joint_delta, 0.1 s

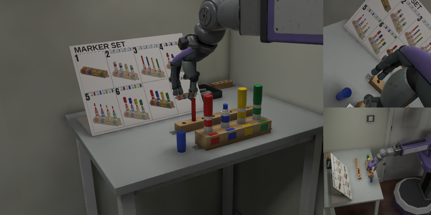R joints -9 87 40 0 -50 -1, 672 112 165, 0 -1 -100, 99 17 0, 38, tips 15 21 122, 24 74 123, 7 74 123, -9 31 78, -18 32 70. Torso joints 651. Base. Camera -84 503 425, 87 -37 -33, -41 -91 -5

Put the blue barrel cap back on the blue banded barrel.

R488450506499550509501t500500500i500500500m500500500r500500499l500501500 B500500500
